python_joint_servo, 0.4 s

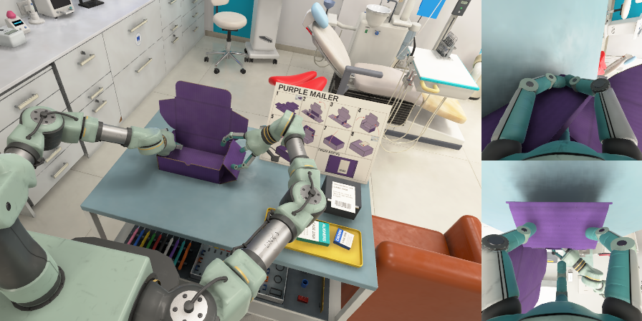R joints 84 34 -75 53 -91 94 22, 652 -186 101, 9 67 -74, -84 44 31, 86, tips 0 -53 147, 38 29 147, -46 26 146. L joints 95 15 -116 82 -153 67 96, 717 74 30, 74 3 -67, 61 38 69, 5, tips 0 12 144, 5 2 139, -13 -5 143. Torso joints 330. Base. Camera -115 -286 809, 72 7 -69, 18 -98 9
right.servo_j([1.469, 0.600, -1.302, 0.932, -1.582, 1.640, 0.386])
right.gripper.move(0.086)
right.move_thumb(0.000, -0.053, 0.147)
right.move_index(0.038, 0.029, 0.147)
right.move_middle(-0.046, 0.026, 0.146)
left.servo_j([1.665, 0.265, -2.025, 1.429, -2.672, 1.163, 1.674])
left.gripper.move(0.005)
left.move_thumb(0.000, 0.012, 0.144)
left.move_index(0.005, 0.002, 0.139)
left.move_middle(-0.013, -0.005, 0.143)
torso.move(0.330)
base.move(0.000, 0.000, 0.000)

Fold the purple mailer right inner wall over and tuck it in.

right.servo_j([1.345, 0.680, -1.192, 0.902, -1.457, 1.586, 0.258])
right.gripper.move(0.091)
right.move_index(0.047, 0.027, 0.147)
left.servo_j([1.630, 0.273, -2.037, 1.433, -2.745, 1.138, 1.719])
left.gripper.move(0.012)
left.move_thumb(0.000, -0.010, 0.131)
left.move_index(-0.015, 0.009, 0.125)
left.move_middle(0.014, 0.008, 0.124)
